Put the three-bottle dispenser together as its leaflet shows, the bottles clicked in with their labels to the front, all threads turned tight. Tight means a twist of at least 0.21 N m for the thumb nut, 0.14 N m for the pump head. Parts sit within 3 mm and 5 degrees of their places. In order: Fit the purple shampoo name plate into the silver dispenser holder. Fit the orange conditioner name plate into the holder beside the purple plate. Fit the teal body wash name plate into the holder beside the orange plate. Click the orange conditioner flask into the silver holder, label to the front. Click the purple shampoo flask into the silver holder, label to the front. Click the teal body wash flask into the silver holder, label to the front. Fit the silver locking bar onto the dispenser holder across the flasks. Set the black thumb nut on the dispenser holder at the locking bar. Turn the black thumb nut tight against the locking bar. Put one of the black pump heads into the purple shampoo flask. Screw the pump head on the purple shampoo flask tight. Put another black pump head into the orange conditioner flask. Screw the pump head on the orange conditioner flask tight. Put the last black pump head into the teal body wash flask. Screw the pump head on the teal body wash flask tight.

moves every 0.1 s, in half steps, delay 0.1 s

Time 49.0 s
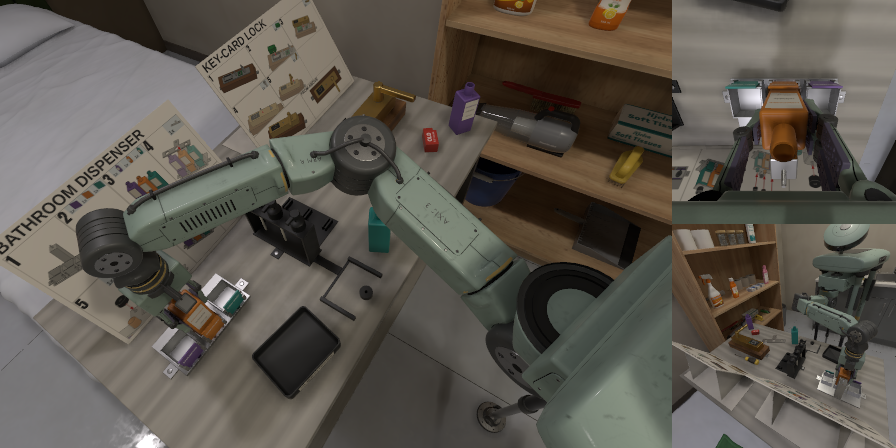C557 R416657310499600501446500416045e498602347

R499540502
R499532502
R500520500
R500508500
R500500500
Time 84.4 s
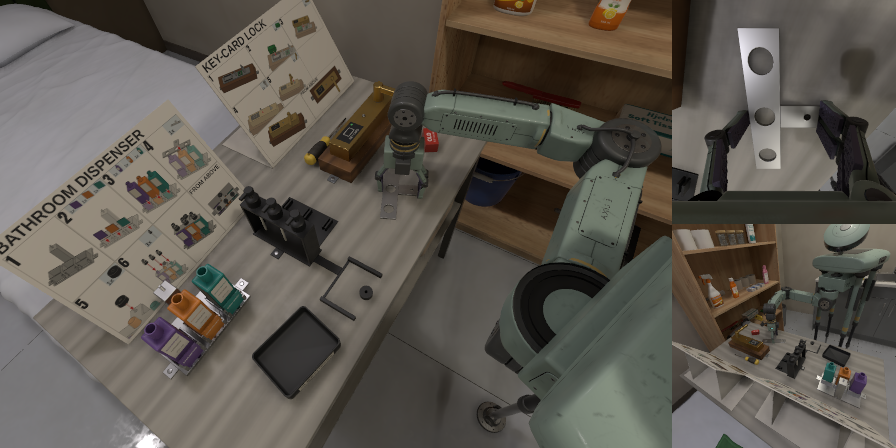C557 R523679393500600500599500486085e607624361

hold
R500500500500500500492
hold
hold
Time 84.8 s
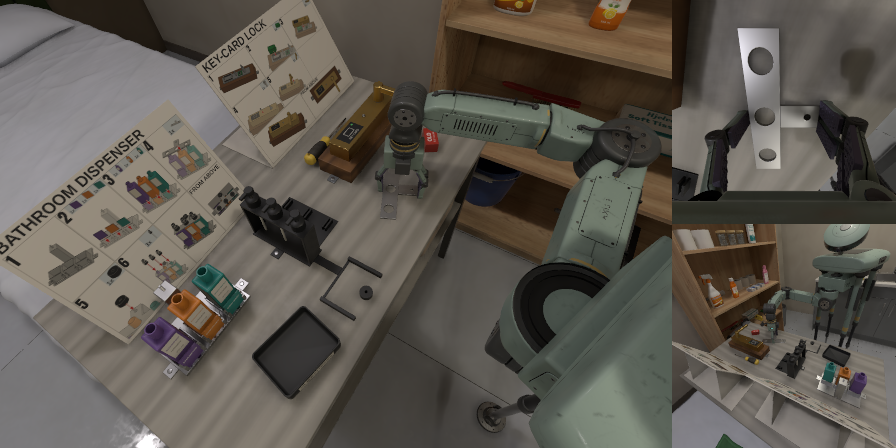C557 R523679393500600500599500486084e607624361

hold
hold
R500490500e498484499
R500476500500502500500e498480499
R500454500500512500500e496474499
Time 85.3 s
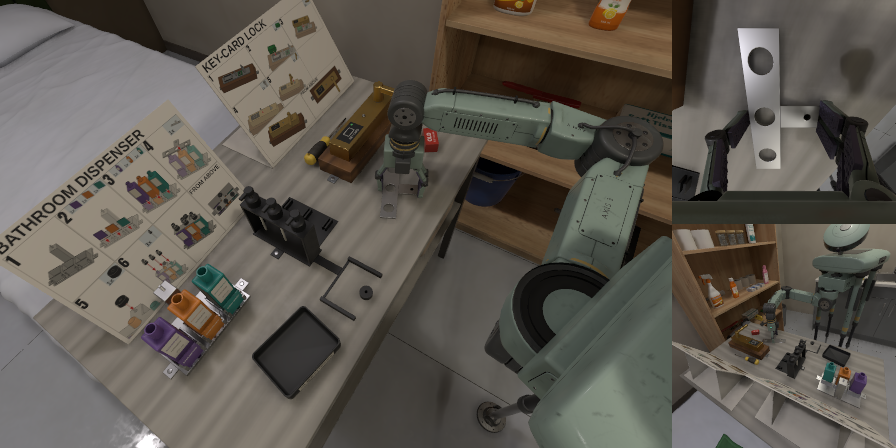C557 R523677393500600500599500485084e607623361

R498432499500524500500
R490412494500536500500
R479404485500546500500e480440499
R461406472500556500500e467430501
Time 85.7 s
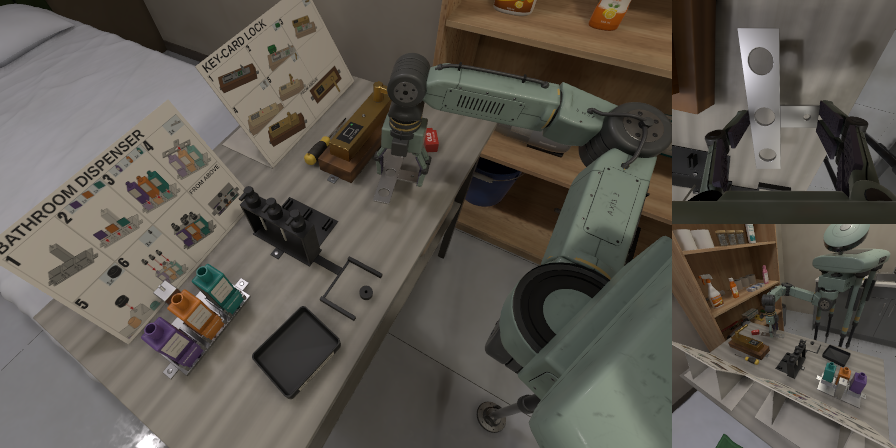C557 R521661392500600500593500464084e605615361

R444416460500560500500e455430504
R434430451500566500500e448432503
R426444445500570500500e441436502
R419454441500576500500e433458511
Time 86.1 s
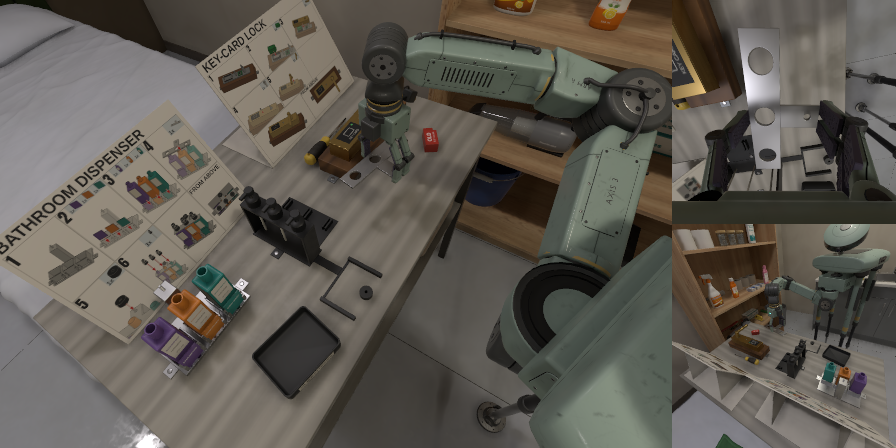C557 R508644383500600500566500425084e596600361

R416464441499578502500e429476516
R414472440499580502500e425488520
R414478437500582500500e417500524
R416484439502582501500e416500518
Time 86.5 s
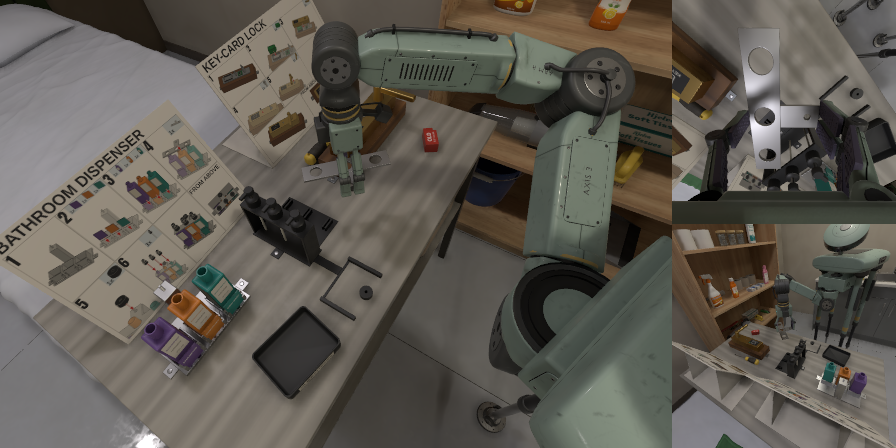C557 R490636370501600500512500401084e580592364

R416486439502582501500e417492508
R417488440500582500500e414496505
R417492440499582502500e412496501
R417496440500582503500e410500497
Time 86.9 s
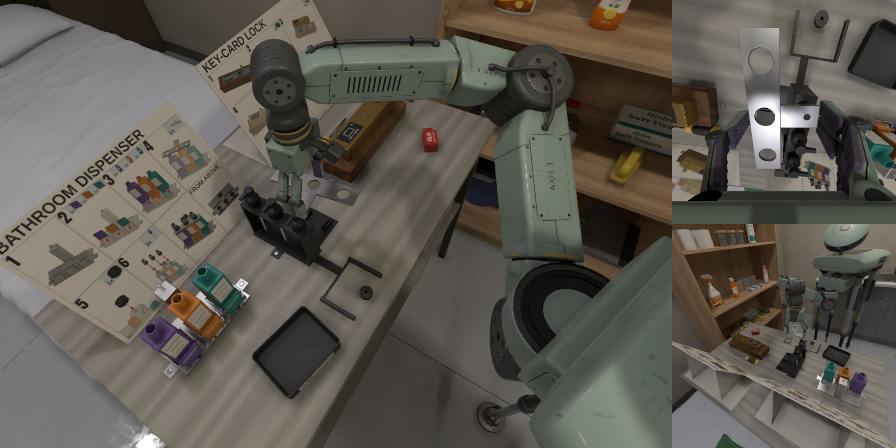C557 R471633356501600500452501412084e560591366

R414494437502582501500e406504493
R411496435502582501500e401500484
R413498436500580503500e406502478
R411498435500580503500e404504471
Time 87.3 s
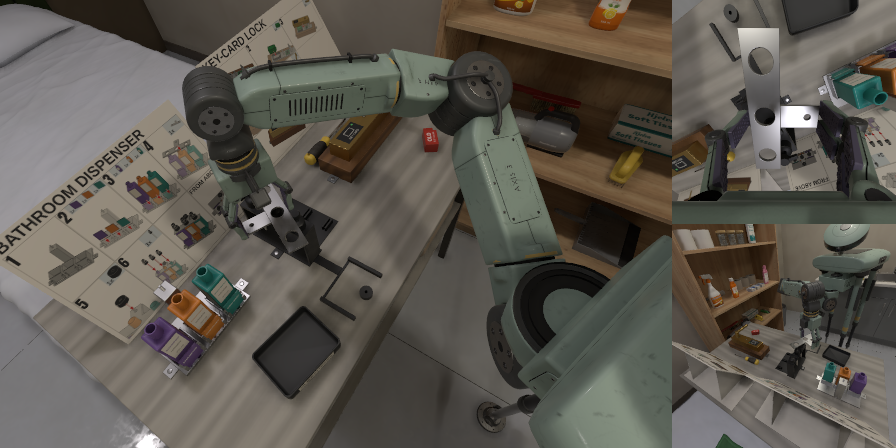C557 R452633342501600500410501457084e539591364

R408500435499576502500e405498461
R408502435500572503500e404508458
R411504435502566501500
R414510437500560500500
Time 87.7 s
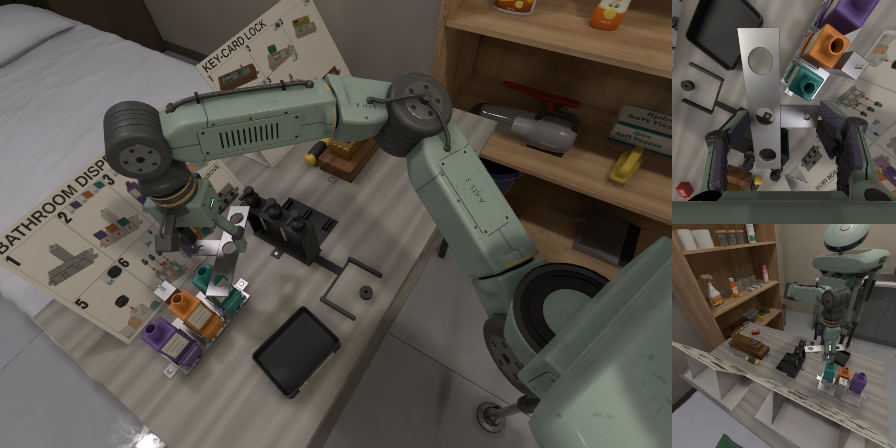C557 R432633328501600500401501512084e517592356

R416512441500554503500
R428520449500542503500
R443526459500532503500
R464524477500520503500e473506477
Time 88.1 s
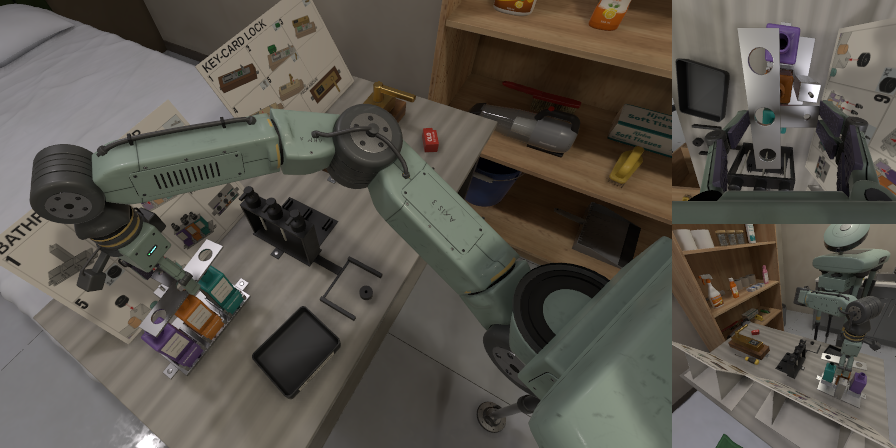C557 R415636315501600500412501547084e499594344

R482520490502512501500e488504490
R494510498e497502497
Re503498500
hold
